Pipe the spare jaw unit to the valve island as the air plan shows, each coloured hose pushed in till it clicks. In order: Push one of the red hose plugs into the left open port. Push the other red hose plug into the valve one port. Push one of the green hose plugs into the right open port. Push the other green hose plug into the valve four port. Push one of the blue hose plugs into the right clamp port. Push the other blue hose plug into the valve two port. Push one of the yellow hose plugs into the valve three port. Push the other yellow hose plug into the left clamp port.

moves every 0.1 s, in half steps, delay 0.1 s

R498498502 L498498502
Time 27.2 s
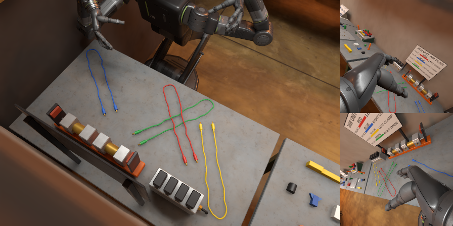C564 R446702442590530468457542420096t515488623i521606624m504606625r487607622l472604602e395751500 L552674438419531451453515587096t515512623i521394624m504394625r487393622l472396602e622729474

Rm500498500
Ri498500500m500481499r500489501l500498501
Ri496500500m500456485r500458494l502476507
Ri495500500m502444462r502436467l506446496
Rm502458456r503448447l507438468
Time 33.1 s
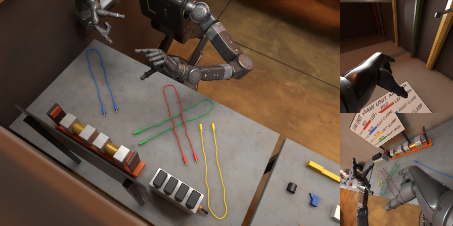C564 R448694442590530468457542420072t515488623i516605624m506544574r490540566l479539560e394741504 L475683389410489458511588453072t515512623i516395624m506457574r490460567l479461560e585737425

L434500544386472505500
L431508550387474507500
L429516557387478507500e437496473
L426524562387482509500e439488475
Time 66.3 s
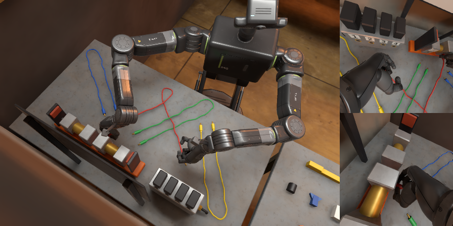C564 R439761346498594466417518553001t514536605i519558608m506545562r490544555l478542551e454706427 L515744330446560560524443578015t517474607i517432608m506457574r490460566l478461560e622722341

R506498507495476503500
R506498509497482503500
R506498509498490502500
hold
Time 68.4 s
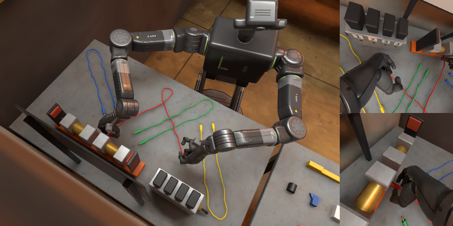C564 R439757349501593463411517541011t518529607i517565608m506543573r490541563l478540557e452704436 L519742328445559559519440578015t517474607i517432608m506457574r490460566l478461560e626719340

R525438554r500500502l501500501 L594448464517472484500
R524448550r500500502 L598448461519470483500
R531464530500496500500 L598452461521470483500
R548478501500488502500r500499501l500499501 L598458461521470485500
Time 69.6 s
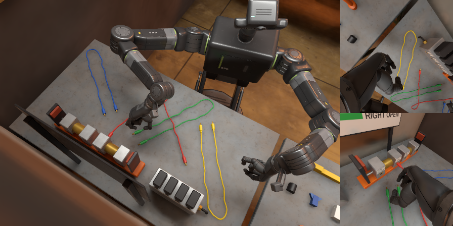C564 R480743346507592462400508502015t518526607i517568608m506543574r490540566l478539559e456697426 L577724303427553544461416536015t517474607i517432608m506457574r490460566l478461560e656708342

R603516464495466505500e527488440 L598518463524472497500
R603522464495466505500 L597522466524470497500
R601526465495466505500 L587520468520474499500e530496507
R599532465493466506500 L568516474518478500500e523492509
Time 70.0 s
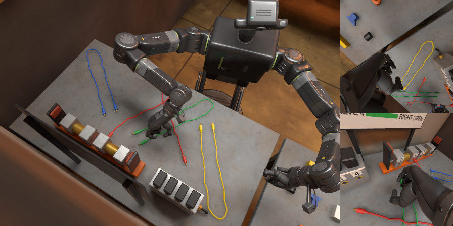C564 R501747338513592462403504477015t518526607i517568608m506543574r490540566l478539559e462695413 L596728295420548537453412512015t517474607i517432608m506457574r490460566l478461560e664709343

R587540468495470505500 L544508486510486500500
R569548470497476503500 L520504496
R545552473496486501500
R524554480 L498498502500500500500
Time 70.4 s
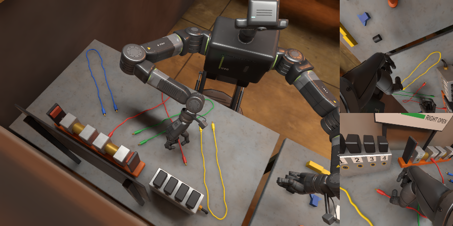C564 R517756331517591462409500459015t518526607i517568608m506543574r490540566l478539559e469699402 L604730292417545533453412503015t517474607i517432608m506457574r490460566l478461560e666709344

R510542490
R502520498
R500502500500498500500
hold
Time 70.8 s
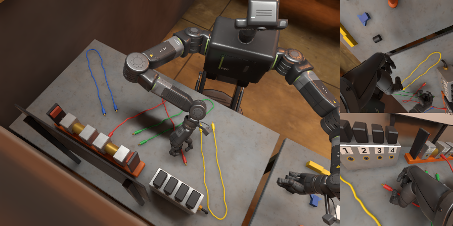C564 R520764329517591462409500458015t518526607i517568608m506543574r490540566l478539559e470702399 L604730292417545533453412502015t517474607i517432608m506457574r490460566l478461560e666709344

hold
L498498502
hold
R498498502 L497498503
R497498503 L495498503
hold
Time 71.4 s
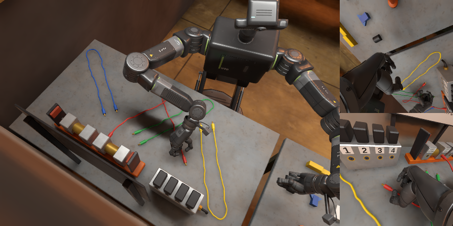C564 R520764329518591462410500457015t518526607i517568608m506543574r490540566l478539559e470702400 L604730292417545533453412503015t517474607i517432608m506457574r490460566l478461560e665709344

hold
hold
R503504497500508498500
R510510491498516498500
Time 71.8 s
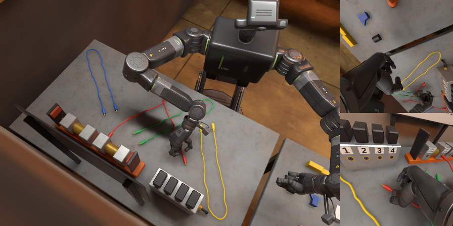C564 R519764329518591462409500458015t518526607i517568608m506543574r490540566l478539559e470702399 L603730292417545533453412503015t517474607i517432608m506457574r490460566l478461560e665709344

R515520486498522500500
R517528484500524500500
R513534487500518500500
R506534490
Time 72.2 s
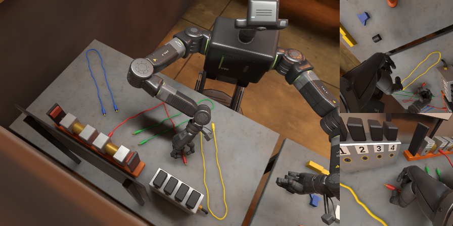C564 R522769325512591460404500472015t518526607i517568608m506543574r490540566l478539559e477705391 L603730292417545533453412503015t517474607i517432608m506457574r490460566l478461560e665709344

R501532496
R498526500
R498514502
Rt499500500
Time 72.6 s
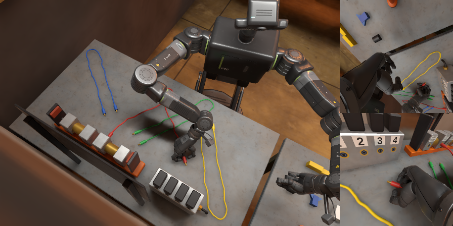C564 R523774324511590458404500473014t518526606i518568608m506543574r490540566l478539559e478708390 L603730292417545533453412503015t517474607i517432608m506457574r490460566l478461560e665709344

Ri499500500m500501501
Rt499505500i500495500
hold
hold
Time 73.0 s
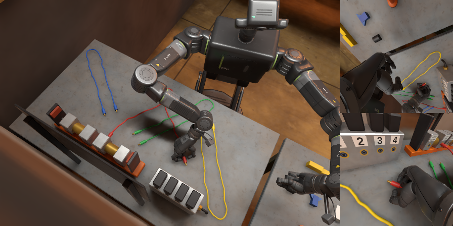C564 R523774324511590459404500473012t518528606i517566607m506544574r490540566l478539559e478708390 L603730292417545533453412503015t517474607i517432608m506457574r490460566l478461560e665709344

Ri500496501
Ri500496501
Rt499501501i500496501
Rt500503500i500500501
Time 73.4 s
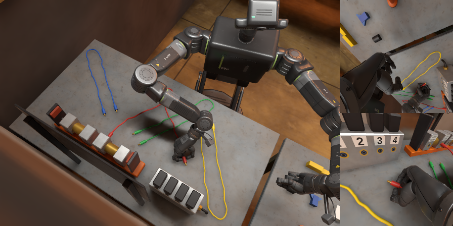C564 R522774324511590458404500473007t518531606i518562608m506544574r490540566l478539559e478708390 L603730292417545533453412503015t517474607i517432608m506457574r490460566l478461560e665709344

Ri500501500
Rt500504500
hold
Rt500507497i501492497m500500499r500500499l501500499
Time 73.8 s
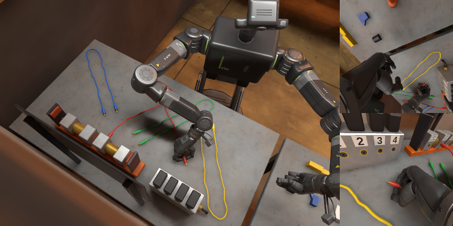C564 R523774324511590459404500473004t518534606i518562607m506544574r490540566l478539559e478708390 L603730292417545533453412503015t517474607i517432608m506457574r490460566l478461560e665709344

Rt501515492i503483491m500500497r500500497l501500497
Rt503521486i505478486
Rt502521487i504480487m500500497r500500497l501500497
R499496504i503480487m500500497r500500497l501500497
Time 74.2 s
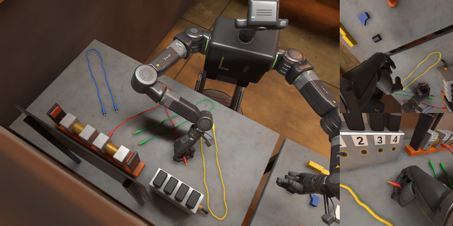C564 R523774324511590459404500473000t518536604i519559606m506544571r490540563l479539557e478708390 L603730292417545533453412503015t517474607i517432608m506457574r490460566l478461560e665709344

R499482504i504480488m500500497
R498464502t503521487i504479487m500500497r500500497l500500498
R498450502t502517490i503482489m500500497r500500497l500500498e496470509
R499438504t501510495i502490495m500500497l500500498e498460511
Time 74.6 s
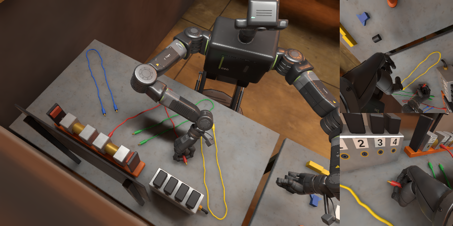C564 R523770324511590459404500473000t518542602i520553604m506544567r490540560l479539554e478705391 L603730292417545534453412503015t517474607i517432608m506457574r490460566l478461560e665709344

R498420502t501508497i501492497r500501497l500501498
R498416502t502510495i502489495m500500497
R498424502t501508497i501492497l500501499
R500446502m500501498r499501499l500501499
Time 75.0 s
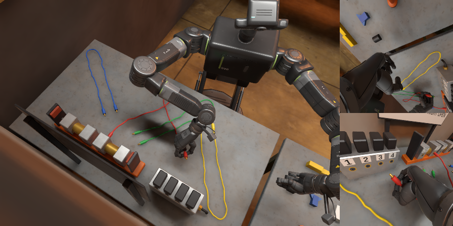C564 R522755324511590459404500473000t518542604i520552606m506544563r491540557l479540552e477697394 L603730292417545533453412503015t517474607i517432608m506457574r490460566l478461560e665709344

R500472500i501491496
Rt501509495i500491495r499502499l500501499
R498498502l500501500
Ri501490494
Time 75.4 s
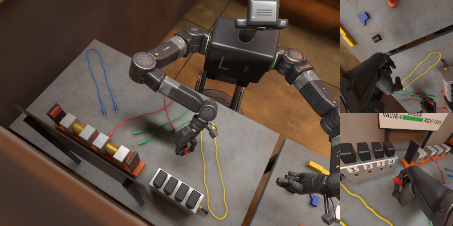C564 R523750324511591459404500473000t517542605i520552607m506545562r490542556l478541551e478695394 L603730292417545533453412503015t517474607i517432608m506457574r490460566l478461560e665709344

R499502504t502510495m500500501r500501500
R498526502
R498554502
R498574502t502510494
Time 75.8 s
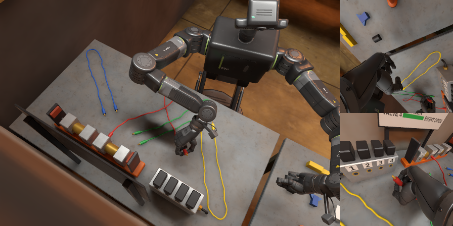C564 R522755324511591459404500473000t517542605i520552607m506545563r490543556l478542551e477698393 L603730292417545533453412503015t517474607i517432608m506457574r490460566l478461560e665709344

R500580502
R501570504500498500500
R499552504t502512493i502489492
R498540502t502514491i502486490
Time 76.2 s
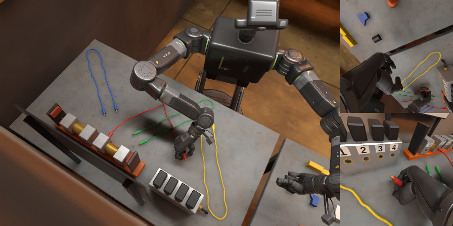C564 R523770324512591459404500472000t517542605i520552607m506545563r490543556l478542551e478705391 L603730292417545533453412503015t517474607i517432608m506457574r490460566l478461560e665709344

R498534502
R498520502t501505498i501495496m500500502r500499502l500499501
R498506502t499487505i498514503m500498507r500499504l501499503
Rt498472506i496527505m500497509r500499506l501497506
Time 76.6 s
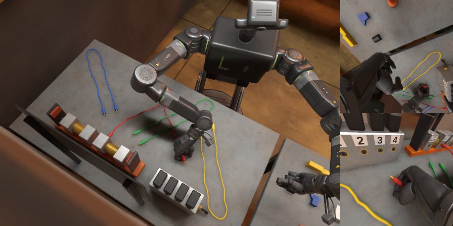C564 R523774324512591459404500472000t517542605i519553608m506545564r490542558l478541552e478708390 L603730292417545533453412503015t517474607i517432608m506457574r490460566l478461560e665709344

Rt496471506i496529504m500499510r500499505l501498507
Rt497473503i497526502m500500507r500500502
Rt496480500i497519500m500501504r500500502
Rt496484500i498514500r500500502
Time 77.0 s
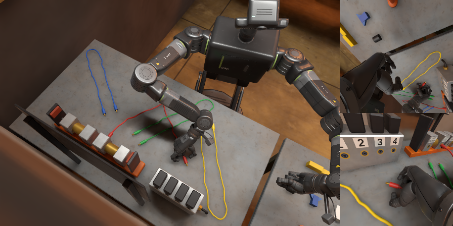C564 R523773324512590459404500472033t516514609i516582610m506543574r490541563l479539559e478707390 L603730292417545533453412503015t517474607i517432608m506457574r490460566l478461560e665709344

R499508504t496488500i498510501l500500501
R499496504t497492500i499505502r500500502
R499478506t499503497i501494498r500499502
R497466513t502515497i502484497
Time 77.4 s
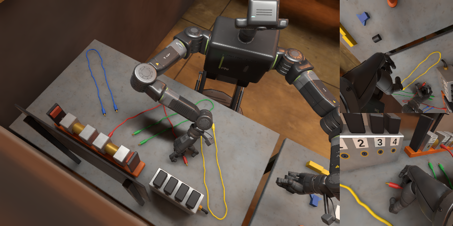C564 R522772324512591459404500472046t514505609i514589611m506544575r490541565l478539560e478707391 L603731292417545534453412502015t517474607i517432608m506457574r490460566l478461560e665709344

R495458522t503520498i502481497
R494462526t501511499i500494500m500500499
R491470525t501510497i502491496m500500498r500500498l501500499
R494482518t500498499i501497499m500500499r500501500l501500500
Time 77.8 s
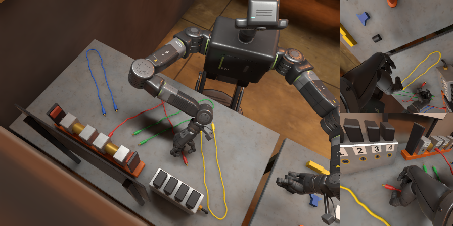C564 R521764329512591459404500472020t516523607i516573608m506544574r490540566l479539560e475703394 L603730292417545533453412503015t517474607i517432608m506457574r490460566l478461560e665709344

R498490509t501500500i501495500r500500501
R499496504m500500501r500500501
Rt501503500
Rt500508498i501492497m500500499r500500499l500500499
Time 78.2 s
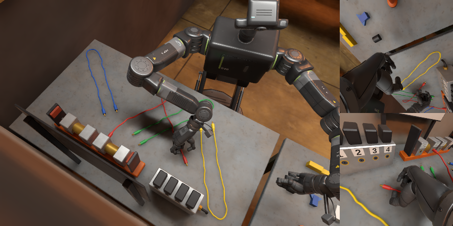C564 R521764330512591459404500472017t517524607i517568608m506544574r490540566l479539560e474702395 L603730292417545533453412503015t517474607i517432608m506457574r490460566l478461560e665709344

Rt500501500i499500500m500500501r499500500l500501500
Rt500500501i500501500m500500501r499500500l500501500
Rt500498501i499504501m500500501r500500501l500500501
hold
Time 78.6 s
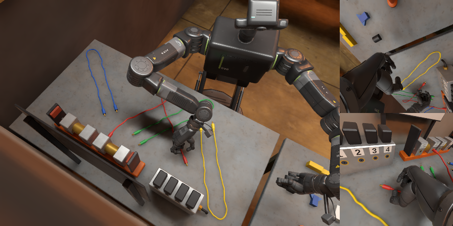C564 R521763330512591459404500472014t517526607i517567607m506544575r489540566l479539560e474702395 L603730292417545533453412503015t517474607i517432608m506457574r490460566l478461560e665709344

R503508493500498500500
R508526480500494500500
R510538473500492500500e514516482
R509540475500492498500
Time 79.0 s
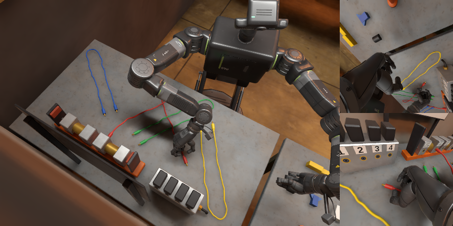C564 R522768326513591460405500469015t517526607i517568607m506544575r490540567l479539560e476704393 L603730292417545533453412503015t517474607i517432608m506457574r490460566l478461560e665709344

R507534484500494498500
R503530493500496500500
R500520500
hold
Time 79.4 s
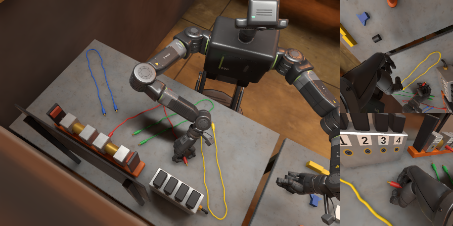C564 R523774324514591460406500466014t518526606i517568607m506544574r490540567l479539560e477707391 L603730292417545533453412503015t517474607i517432608m506457574r490460566l478461560e665709344

hold
Ri500500501
R498506502t499505501i500496501
hold
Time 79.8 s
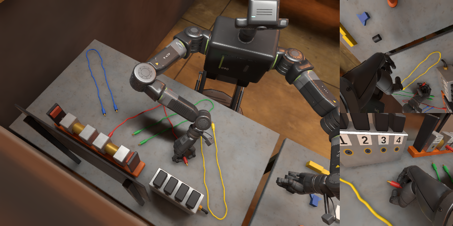C564 R523774324514591460406500466014t518527606i517567607m506544574r490540567l479539560e477707391 L603730292417545533453412503015t517474607i517432608m506457574r490460566l478461560e665709344

Ri500496500
Ri500495500
hold
Rt499502500i500495500
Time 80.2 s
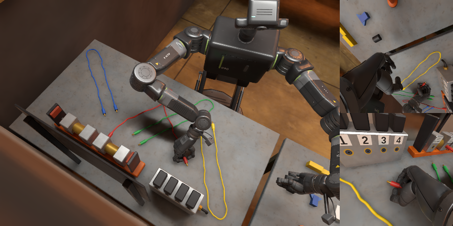C564 R523774324515591460406500466007t518531606i518562607m506543574r490540567l479539560e477707391 L603730292417545533453412503015t517474607i517432608m506457574r490460566l478461560e665709344

Rt499502500i500495500
Rt499503500i500501500
Rt499500500i500500501
Rt500508496i501492496m500500499r500500498l500500498
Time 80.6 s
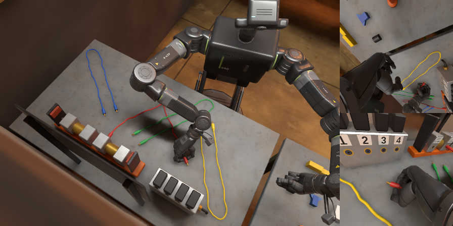C564 R523774324515591460406500466004t518532606i518560607m506543574r490540567l479539560e477707391 L603730292417545533453412503015t517474607i517432608m506457574r490460566l478461560e665709344

Rt501517491i503483490m500500497r500500497l501500497
Rt503523486i505478485
R498496502i504480487m500500497r500500497l501501497
R498482502t503522487i504479487m500500497r500500497
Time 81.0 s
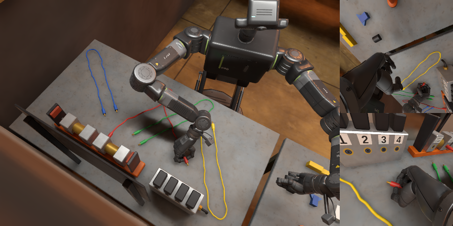C564 R523774324515591461406500466001t518535605i519557606m506543571r490540563l479539557e477707391 L603730292417545533453412503015t517474607i517432608m506457574r490460566l478461560e665709344

R498464502t502522487m500500497l500500498
R501450504t502518490i504482489m500500497r500500497l500500498
R500436502t501514492i503485491m500500497l500500498
R498422502t500510495i502489494m500500497r500501497l500501498
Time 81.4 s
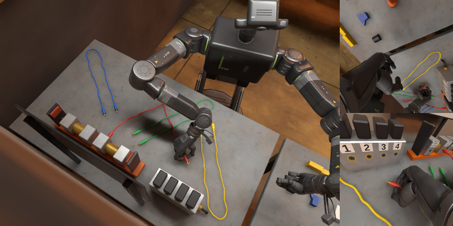C564 R523765324514591460406500466001t518535606i518558607m506544567r490540560l479540554e477703393 L603730292417545533453412503015t517474607i517432608m506457574r490460566l478461560e665709344

R498416502t500510495i502490495m500500497r500501497l500501498
R498424502m500500497l500501498
R498446502
Rm500501498r500501499l500501498
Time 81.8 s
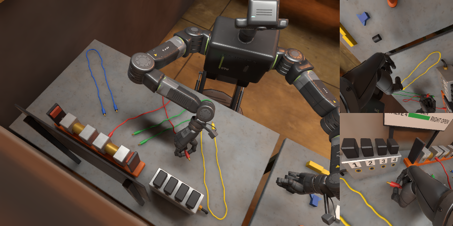C564 R523751324514591460406500466001t517534606i519558607m506544563r490541557l478541552e476696395 L603730292417545533453412503015t517474607i517432608m506457574r490460566l478461560e665709344

hold
hold
R500498502m500501500r499501499
hold
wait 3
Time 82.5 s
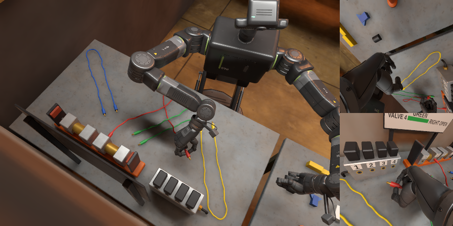C564 R523750324514591460406500466002t517534606i519558607m506545562r490542556l478542550e476695395 L603730292417545533453412503015t517474607i517432608m506457574r490460566l478461560e665709344

hold
R505498497501508496500
R514498491504518489500
R524500486507526484500
R529500483506530482500
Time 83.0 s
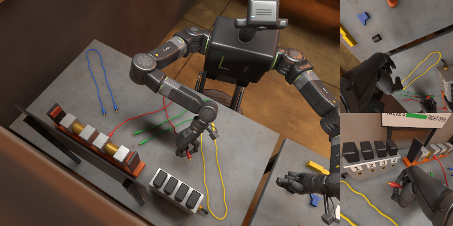C564 R526750322516591461403507477002t517534606i519558607m506545562r490542556l478542550e480696392 L603730292417545533453412503015t517474607i517432608m506457574r490460566l478461560e665709344

R531500483506534480500
R529500483505534478500e538502471
R529498483503534479500t502511494i502489494r500501500e537504473
R529498483501534479500t503510494i502490494
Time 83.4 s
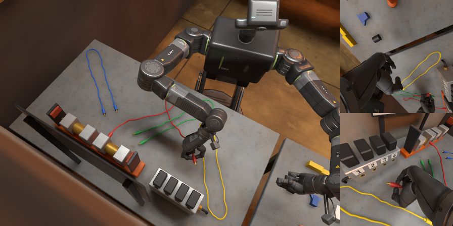C564 R532751318520589460402522501002t517534606i519558607m506545562r490542556l478542550e487697386 L603730292417545533453412503015t517474607i517432608m506457574r490460566l478461560e665709344

R529500483501534479500
R529502483499534478500
R529500483497534478500
R529500485497534478500
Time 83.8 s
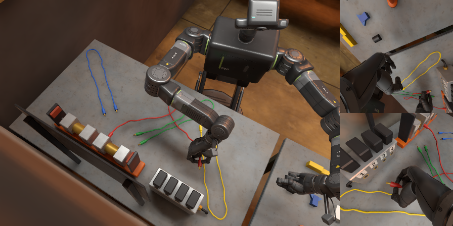C564 R539751313523586455410536524002t518534606i520558607m506545562r490543556l478542550e494700381 L603730292417545533453412503015t517474607i517432608m506457574r490460566l478461560e665709344

R529500485495534479500
R529500485493532479500
R527504484494532481500
R522512479494530483500
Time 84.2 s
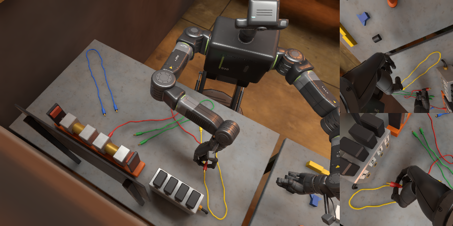C564 R545752309523581446424550542002t518534606i520558607m506545562r490543556l478542550e499703378 L603730292417545533453412503015t517474607i517432608m506457574r490460566l478461560e665709344

R505530470495520489500
R488546464497510495500
R476542465
R476526468t501511495i501489494
